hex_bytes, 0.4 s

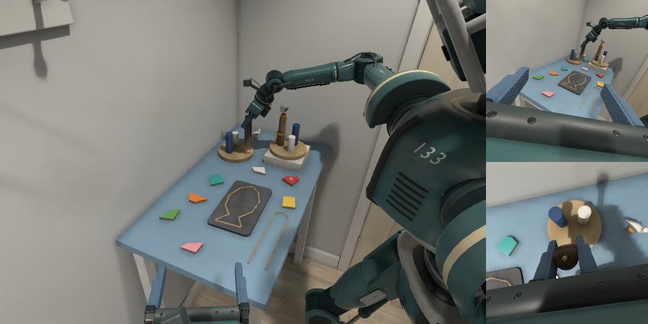R 20 515 1036, -45 87 19, 38 -1 92, 27. L -61 410 290, -8 7 99, 100 5 8, 110. Base. Camera 673, 1 56 83, 100 -2 0

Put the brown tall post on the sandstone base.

7DF8807EA7F27FE81FFF7800800800800800800000800800800
